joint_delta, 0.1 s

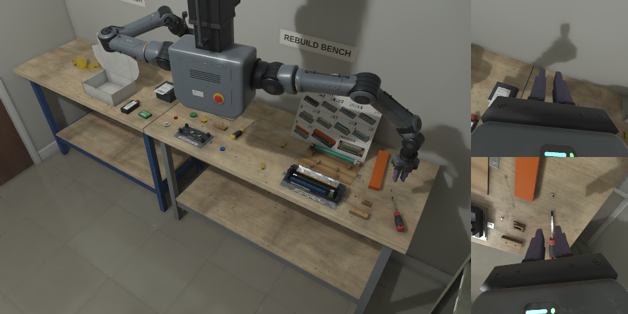R joints 17 102 -78 66 -34 31 -132, 133 -811 135, 0 0 -100, 42 -91 0, 23. L joints 30 90 -15 136 -64 -24 -50, 485 380 423, 77 0 -64, 0 -100 0, 18. Torso joints 577. Base. Camera -1202 -643 1316, 67 31 -67, 41 -91 -2

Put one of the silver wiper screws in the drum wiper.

R501501496502504500502500 L500502500501500500501500 B508500534
